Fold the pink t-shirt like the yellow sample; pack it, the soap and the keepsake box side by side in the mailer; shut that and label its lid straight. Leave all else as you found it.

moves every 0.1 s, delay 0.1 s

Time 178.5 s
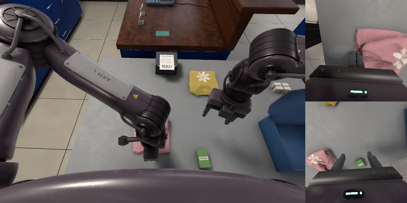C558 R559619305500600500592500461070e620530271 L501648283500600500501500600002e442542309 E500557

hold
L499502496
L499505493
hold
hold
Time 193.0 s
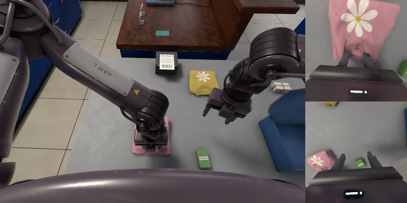C558 R559619305500600500592500461070e620530271 L500648288500600500600500500041e444534308 E500557

hold
L499499499500500500511
hold
hold
hold
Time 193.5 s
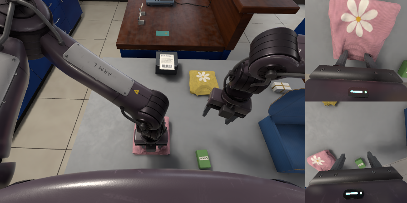C558 R559619305500600500592500461070e620530271 L500648288500600500600500500052e444534308 E500557

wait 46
L499500499500500500510
L499500498
hold
hold
hold
hold
L500500499501500500510
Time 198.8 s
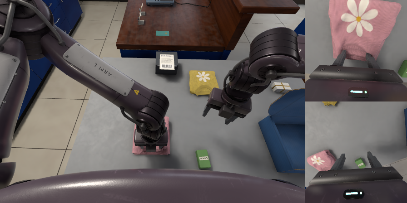C558 R559619305500600500592500461070e620530271 L500648288500600500600500500062e445534308 E500557

hold
hold
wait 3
L499499497
L499499495
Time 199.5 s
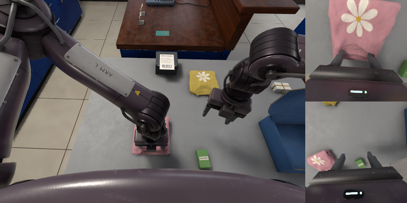C558 R559619305500600500592500461070e620530271 L501648288500600500600500500072e445534308 E500557

L499499494
L499499494
L499499496
hold
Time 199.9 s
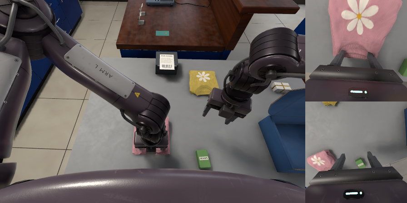C558 R559619305500600500592500461070e620530271 L500648286499600500600501500072e446534308 E500557

hold
L499494498500500499497
L499487497500500499494
L499480497500499500500
